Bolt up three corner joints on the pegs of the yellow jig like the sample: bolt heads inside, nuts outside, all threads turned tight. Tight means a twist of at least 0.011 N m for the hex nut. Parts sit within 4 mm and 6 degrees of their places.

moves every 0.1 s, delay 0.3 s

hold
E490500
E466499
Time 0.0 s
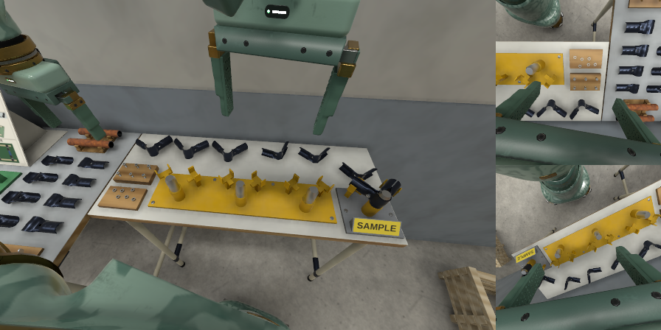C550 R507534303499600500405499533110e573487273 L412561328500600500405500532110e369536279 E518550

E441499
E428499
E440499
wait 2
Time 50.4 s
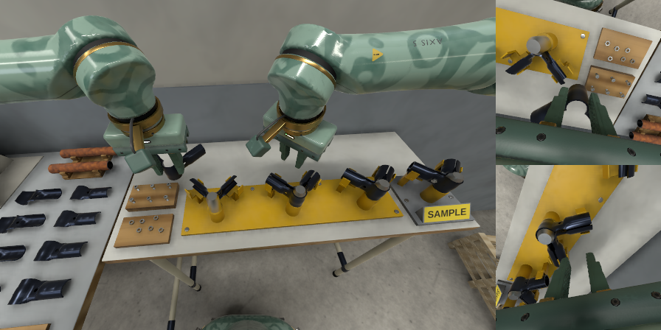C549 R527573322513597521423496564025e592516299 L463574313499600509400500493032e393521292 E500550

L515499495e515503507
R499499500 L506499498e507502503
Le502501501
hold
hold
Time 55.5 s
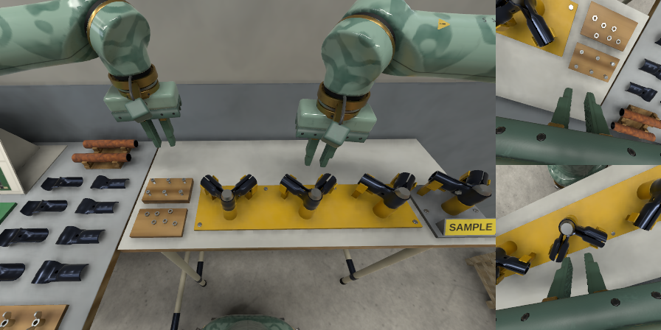C549 R535570316500600500401500515020e603516292 L455570329499600503401500487020e392518291 E500550

hold
hold
hold
hold
hold
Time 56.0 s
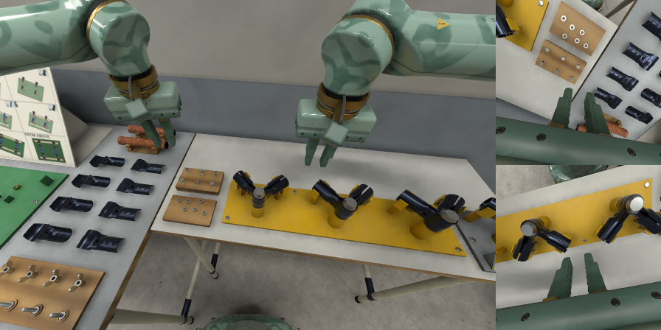C549 R535570316501600500401501515020e603516293 L455570329500600503401500487020e392518291 E500550

L500508499
L500518500
L499530500
L499538500
L499539499
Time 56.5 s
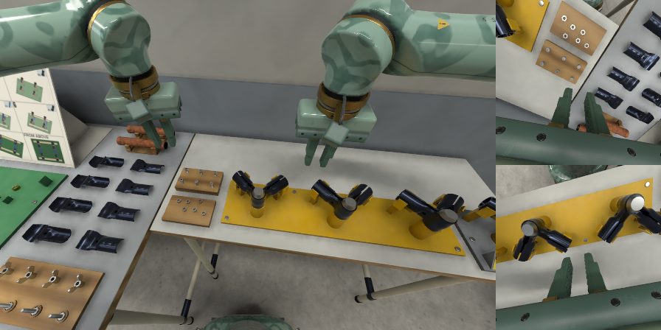C549 R535570316500600500401500515020e603516293 L455571329499600503401500487020e392519291 E500550

L500534499501499500500
L500524499
L500514499
hold
L500501500
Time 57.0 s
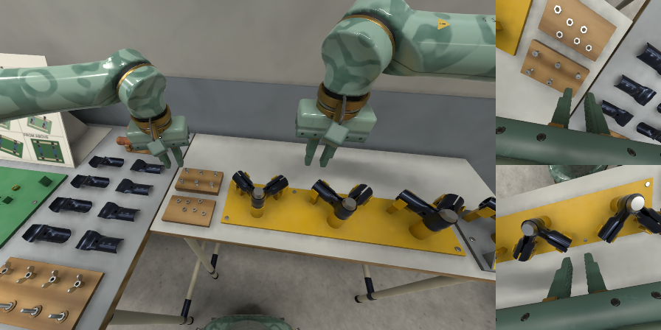C549 R535570316500600500401500515020e603516293 L454590329499600503401500486020e391529292 E500550

hold
hold
hold
L501502496
L502505493
L503509490
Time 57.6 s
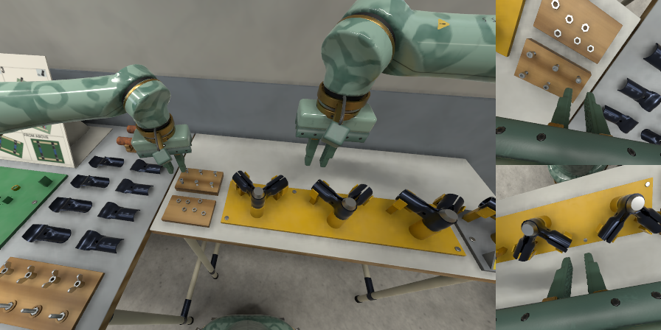C549 R535570316500600500401500515020e603516293 L454594329499600503401500486020e391531292 E500550

L503511489
L502511492
L501509495
L501506498
L500504499
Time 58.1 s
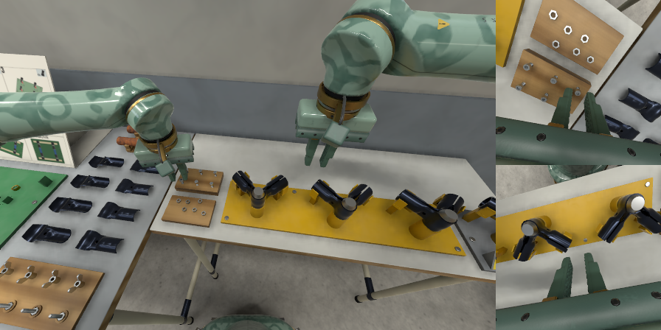C549 R535570316500600500401500515020e603516293 L456598325499600503401500486020e391533292 E500550

L500502499
hold
hold
L500499500500500500480
hold
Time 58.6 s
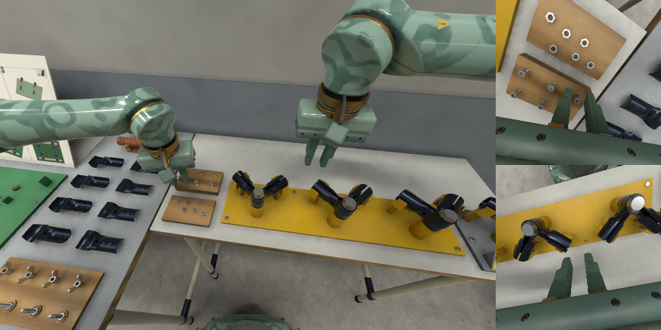C549 R535570316500600500401500515020e603516293 L456601325499600503401500486020e391535292 E500550

hold
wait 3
L500497499
L500494499
L500488499
R499500500 L500481500
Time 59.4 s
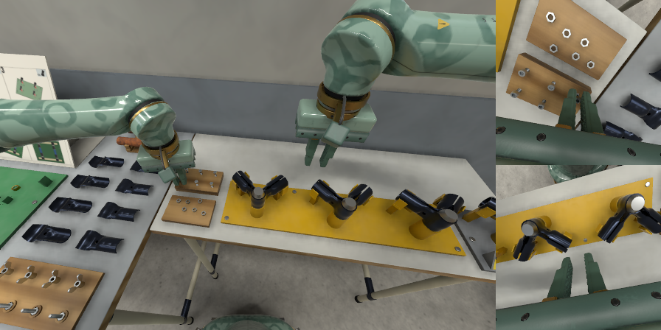C549 R535570316500600500401500515020e603516293 L456601325499600503401500486009e391535292 E500550

R493500500 L499472499
R484500502 L496466498
R469501504501500500500 L486464496499500500500
R457502506 L474465494
R448502507501499500500 L459470491498500499500
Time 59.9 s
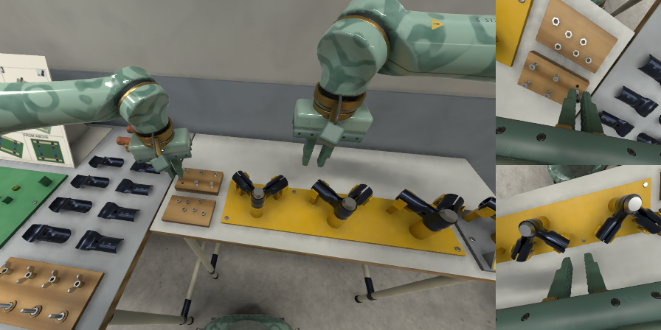C549 R533570317500600500401500515020e602516293 L455591324499600504401500486009e390530292 E500550

R444502507 L449476488
R442503507502500500500 L446481487498500500500
R443503508 L451485488
R446508508 L462488490
R450514507501499501500 L475493494499500501500
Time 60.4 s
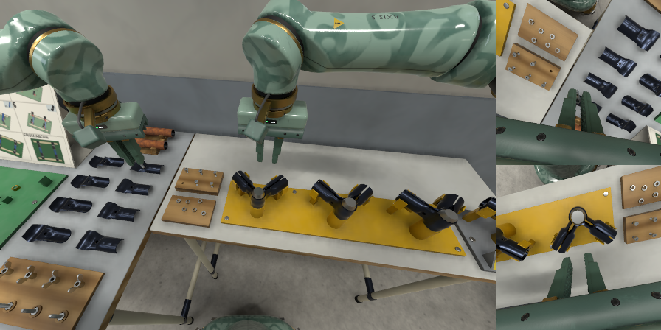C549 R508572321501600501401501515020e580516303 L436575320501600502401501486009e379522279 E500550

R458523505 L488496497
R467531504501500501500
R480534503e480526501
R489532502
R495524500
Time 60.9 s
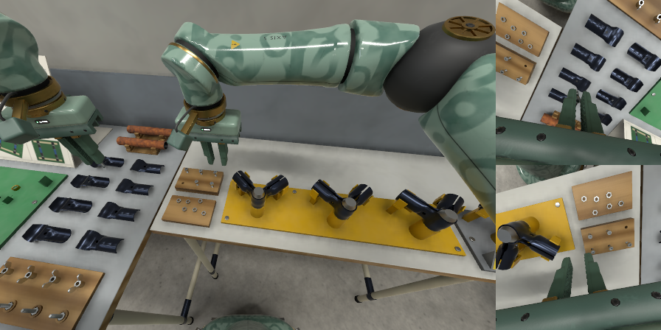C549 R481580325501600502401501514020e553520306 L421570317500600500401500486009e370522265 E500550

R499514500
R500506500
hold
R500500499
hold
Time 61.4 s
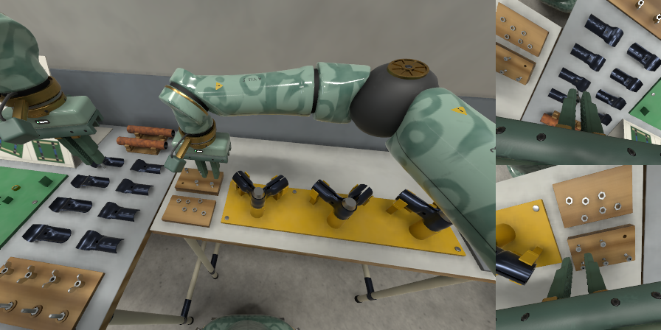C549 R477593326501600503401500515020e546530306 L421570317500600500401500486009e370522266 E500550

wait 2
R500504496
R498509493
R498512492
R498513493
R499511496
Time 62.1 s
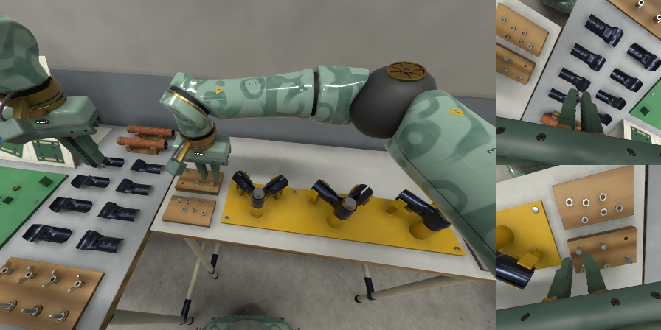C549 R476594325501600503401500515020e546530307 L421570317500600500401500486009e370522266 E500550

R500507498
hold
hold
R500500500500500500480
hold
